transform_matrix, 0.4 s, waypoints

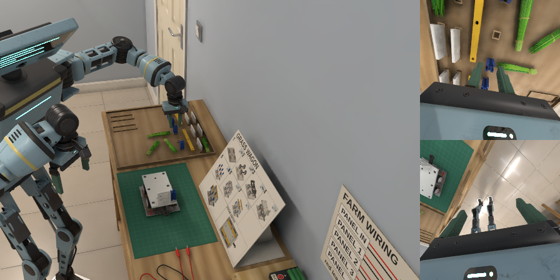R 458 -195 330, 0 0 -100, 0 -100 0, 110. L 400 550 59, 0 0 -100, -74 -67 0, 32. Base. Camera 1217 -944 1220, -32 74 -59, 91 42 5
right matrix: 1.000 -0.001 0.002 0.458 -0.001 -1.000 0.002 -0.195 0.002 -0.002 -1.000 0.330; gripper: 0.110
left matrix: 0.670 -0.742 0.001 0.400 -0.742 -0.670 -0.002 0.550 0.003 0.001 -1.000 0.059; gripper: 0.032
base: 0.000 0.000 0.000

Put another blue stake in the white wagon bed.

right matrix: 1.000 -0.001 0.002 0.458 -0.001 -1.000 0.002 -0.196 0.002 -0.002 -1.000 0.330
left matrix: 0.669 -0.744 0.003 0.401 -0.744 -0.669 -0.003 0.550 0.004 -0.001 -1.000 0.040
